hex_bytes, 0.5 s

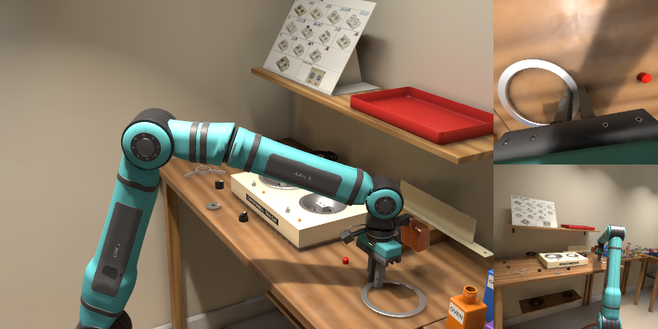R 310 811 1240, 0 100 0, -46 0 89, 13. Base. Camera 826, 0 38 93, 100 1 0

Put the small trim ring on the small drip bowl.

7B1A18617800800800FEF800800800
